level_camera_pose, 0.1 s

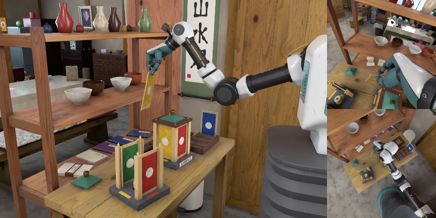R -57 191 1249, -26 92 -29, -79 -3 61, 0, tips 16 31 124, 21 44 123, 6 45 63, -10 43 56, -22 42 51. Base. Camera 640, 0 27 96, 100 -1 0
R486548562474592471421497561000t500500500i500500500m500500500r500500500l500500500 B500500500

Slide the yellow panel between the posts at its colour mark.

R484549552480592466411497546000t503511497i499492496m500499501r500499500l501499501
